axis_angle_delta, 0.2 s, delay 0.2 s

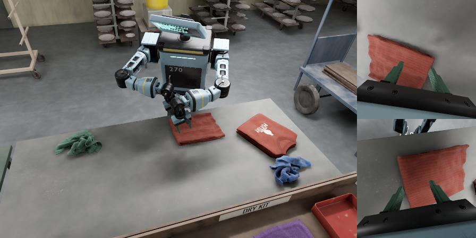R 388 -7 940, -11 24 -96, -45 85 26, 66. L 529 74 944, -12 23 -97, 45 -85 -26, 66. Base. Camera 1641 176 2004, -75 -10 -66, -15 99 3

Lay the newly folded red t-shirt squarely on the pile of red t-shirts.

right position: 0.0 0.0 0.0
left position: 0.0 0.0 0.0
base: 3.1 -5.3 1.9
